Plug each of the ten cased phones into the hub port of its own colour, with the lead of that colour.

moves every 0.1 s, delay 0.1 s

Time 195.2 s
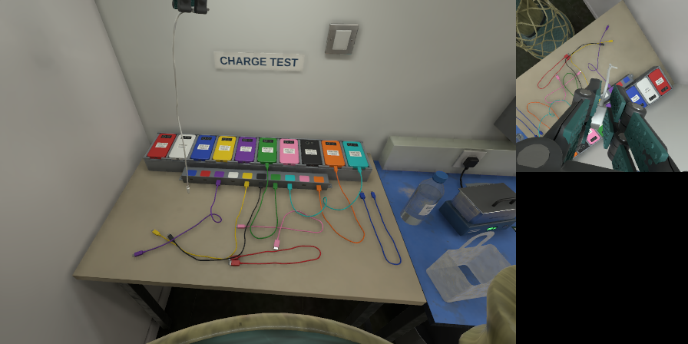C545 R470524383484598489444500583014e550456293

hold
hold
hold
hold
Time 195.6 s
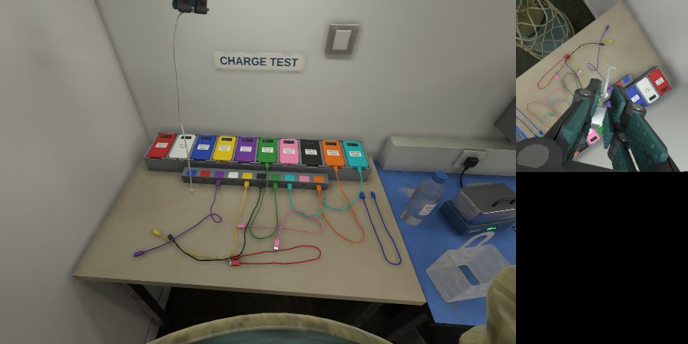C545 R470525383484598489444500583014e550456293

hold
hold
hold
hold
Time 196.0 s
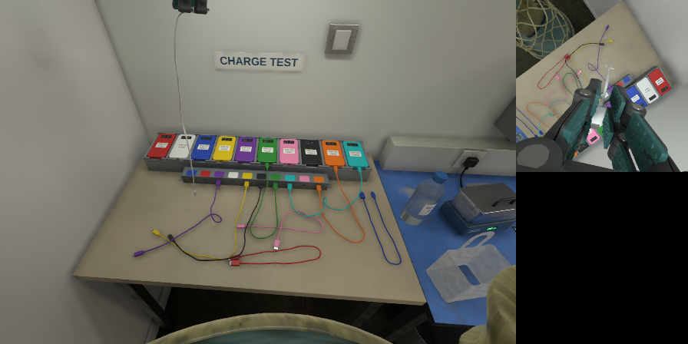C545 R470525383484598489444500583014e550456293

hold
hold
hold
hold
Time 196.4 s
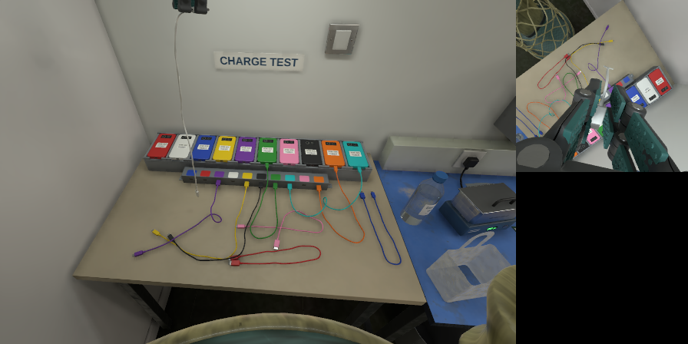C545 R470525383484598489444500583014e550456293

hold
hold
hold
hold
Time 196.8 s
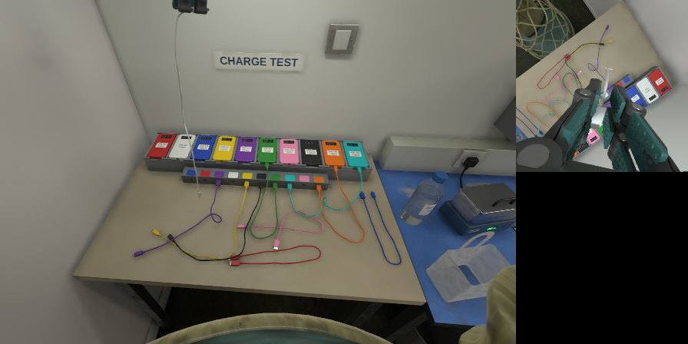C545 R470525383484598489444500583014e550456293

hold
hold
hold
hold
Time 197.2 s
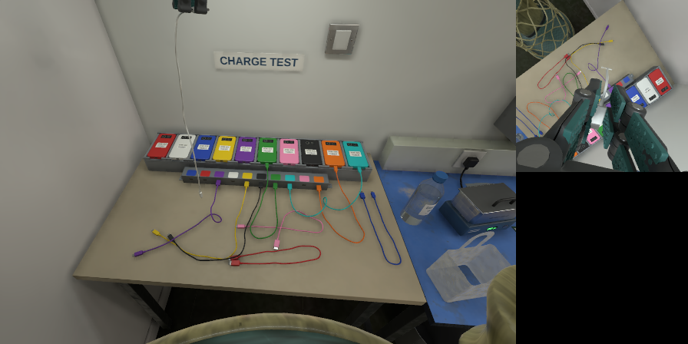C545 R470525383484598489444500583014e550456293

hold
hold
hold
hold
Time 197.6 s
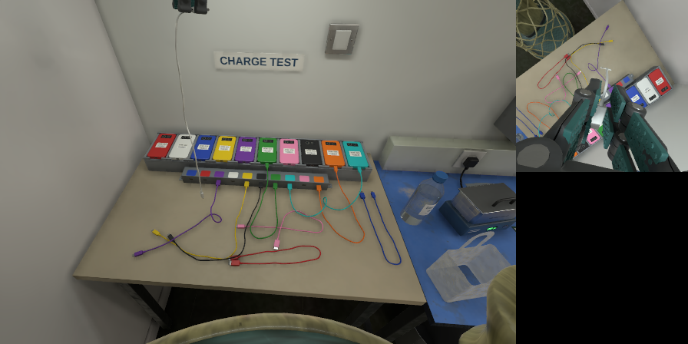C545 R470525383484598489444500583014e550456293

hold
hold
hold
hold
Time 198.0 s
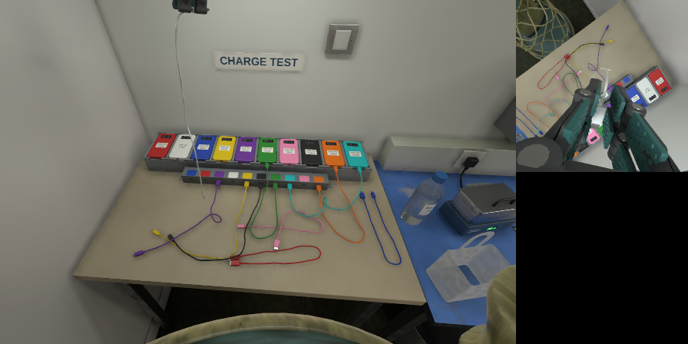C545 R470525383484598489444500583014e550456293

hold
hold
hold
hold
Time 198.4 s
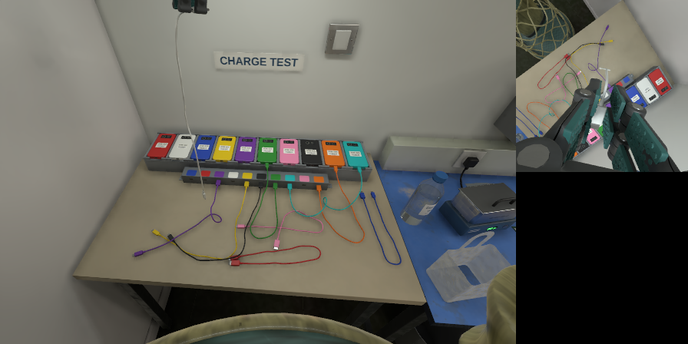C545 R470525383484598489444500583014e550456293

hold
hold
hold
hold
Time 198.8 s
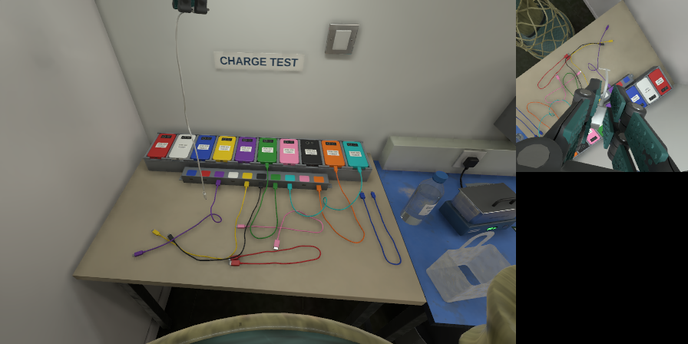C545 R470525383484598489444500583014e550456293

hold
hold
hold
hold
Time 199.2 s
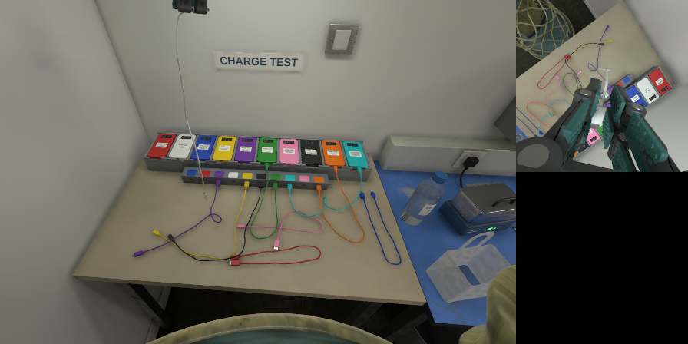C545 R470525383484598489444500583014e550456293

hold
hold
R496500500500501500500
R491500500500502500500
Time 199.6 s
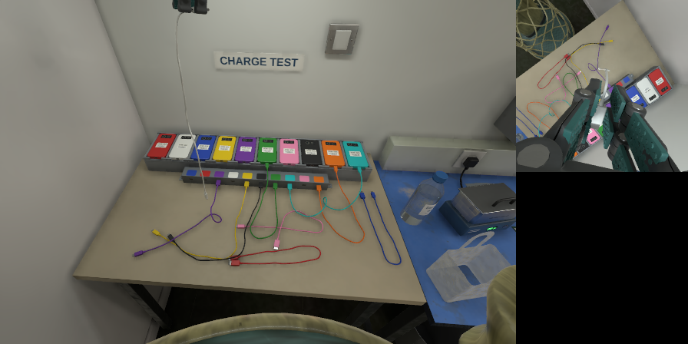C545 R470525383484598489444500583014e550456293

R485500501
R481500501
R478500502
R476500502
